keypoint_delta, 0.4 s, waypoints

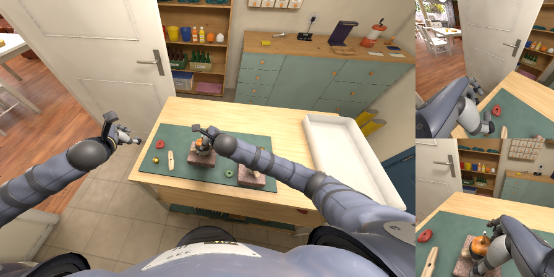R -23 540 388, -48 87 14, 28 0 96, 71, tips 15 -12 123, 15 105 124, 6 43 74, -10 40 66, -21 39 59. L -280 449 352, 41 77 49, 77 0 -64, 24, tips 16 -20 106, 17 -74 108, 6 -43 74, -10 -40 66, -21 -39 60. Base. Head -5 53. Camera 684, 0 80 60, 100 0 0

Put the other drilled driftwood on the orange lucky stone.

R500500500499500496501500504t500500500i500501500m500500500r500500500l500500500 L500500500503500497496500503t500500501m500500500r500500500l500500500 B500500500 E500500
